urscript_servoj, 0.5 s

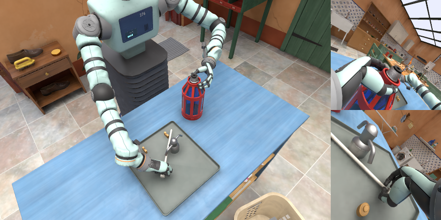R joints 59 27 6 33 78 -76 -42, 678 -301 8, 9 8 -99, 73 68 12, 0, tips 15 30 90, 16 46 92, 6 36 59. L joints 47 48 -46 108 67 -12 87, 515 7 210, -9 -99 -9, -100 9 0, 50, tips 14 -10 104, 18 -71 105, 4 -75 105. Torso joints 244. Base. Camera 965 -459 812, -52 35 -78, 61 79 -6
servoj([1.0257, 0.4798, 0.1021, 0.5798, 1.3638, -1.3253, -0.7249]) # right
rq_move(255) # right
set_thumb([0.015, 0.030, 0.090]) # right
set_index([0.016, 0.046, 0.092]) # right
set_middle([0.006, 0.036, 0.059]) # right
servoj([0.8176, 0.8361, -0.8047, 1.8832, 1.1698, -0.2142, 1.5257]) # left
rq_move(96) # left
set_thumb([0.014, -0.010, 0.104]) # left
set_index([0.018, -0.071, 0.105]) # left
set_middle([0.004, -0.075, 0.105]) # left
set_torso([0.244])
set_base([0.000, 0.000, 0.0000])

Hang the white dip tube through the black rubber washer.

servoj([0.9780, 0.4882, 0.0972, 0.6976, 1.3552, -1.3571, -0.6228]) # right
set_thumb([0.016, 0.038, 0.086]) # right
set_index([0.017, 0.037, 0.087]) # right
set_middle([0.006, 0.037, 0.054]) # right
servoj([0.8122, 0.8308, -0.7960, 1.8845, 1.1648, -0.2257, 1.5351]) # left
rq_move(143) # left
set_thumb([0.019, -0.052, 0.089]) # left
set_index([0.017, -0.042, 0.099]) # left
set_middle([0.004, -0.058, 0.102]) # left
set_base([0.000, 0.000, 0.0003])
